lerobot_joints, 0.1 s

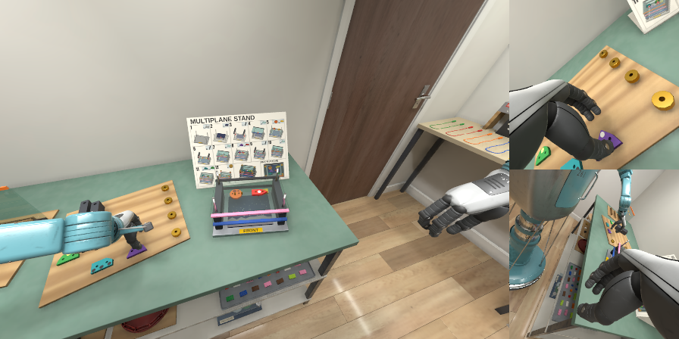R joints 83 82 -68 102 125 -87 -71, 383 -369 232, 0 0 -100, -3 100 0, 26, tips 16 26 125, 24 67 126, 6 68 126. L joints 92 78 -116 130 29 -73 105, 407 380 60, 0 0 -100, -82 -57 0, 44, tips 15 -17 124, 23 -76 126, 6 -76 125. Torso joints 311. Base. Head 4 39. Camera 152 6 557, 77 6 -63, 7 -100 0
{"right_j1.pos": 83.2, "right_j2.pos": 82.1, "right_j3.pos": -67.8, "right_j4.pos": 101.6, "right_j5.pos": 125.0, "right_j6.pos": -86.9, "right_j7.pos": -70.9, "right_grip.pos": 28, "right_thumb_x.pos": 15.5, "right_thumb_y.pos": 25.9, "right_thumb_z.pos": 124.6, "right_index_x.pos": 23.8, "right_index_y.pos": 67.0, "right_index_z.pos": 125.6, "right_middle_x.pos": 6.0, "right_middle_y.pos": 67.7, "right_middle_z.pos": 125.8, "left_j1.pos": 92.4, "left_j2.pos": 77.9, "left_j3.pos": -116.2, "left_j4.pos": 130.2, "left_j5.pos": 29.3, "left_j6.pos": -73.4, "left_j7.pos": 105.4, "left_grip.pos": 46, "left_thumb_x.pos": 15.0, "left_thumb_y.pos": -16.9, "left_thumb_z.pos": 124.4, "left_index_x.pos": 23.3, "left_index_y.pos": -76.2, "left_index_z.pos": 125.5, "left_middle_x.pos": 6.3, "left_middle_y.pos": -76.2, "left_middle_z.pos": 125.3, "t1.pos": 311.1, "forward.pos": 0.0, "left.pos": 0.0, "turn_left.pos": 0.0, "pan.pos": 4.1, "tilt.pos": 39.4}

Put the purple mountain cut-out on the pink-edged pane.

{"right_j1.pos": 83.2, "right_j2.pos": 82.0, "right_j3.pos": -67.8, "right_j4.pos": 101.5, "right_j5.pos": 125.0, "right_j6.pos": -86.9, "right_j7.pos": -70.9, "right_grip.pos": 28, "right_thumb_x.pos": 15.6, "right_thumb_y.pos": 25.9, "right_thumb_z.pos": 124.6, "right_index_x.pos": 23.7, "right_index_y.pos": 66.9, "right_index_z.pos": 125.5, "right_middle_x.pos": 6.0, "right_middle_y.pos": 67.6, "right_middle_z.pos": 125.8, "left_j1.pos": 90.9, "left_j2.pos": 80.2, "left_j3.pos": -116.8, "left_j4.pos": 130.3, "left_j5.pos": 27.2, "left_j6.pos": -72.1, "left_j7.pos": 106.1, "left_grip.pos": 46, "left_thumb_x.pos": 15.0, "left_thumb_y.pos": -17.3, "left_thumb_z.pos": 124.4, "left_index_x.pos": 23.4, "left_index_y.pos": -76.0, "left_index_z.pos": 125.5, "left_middle_x.pos": 6.4, "left_middle_y.pos": -76.6, "left_middle_z.pos": 125.4, "t1.pos": 311.1, "forward.pos": 0.0, "left.pos": 0.1, "turn_left.pos": 0.0, "pan.pos": 4.2, "tilt.pos": 39.4}
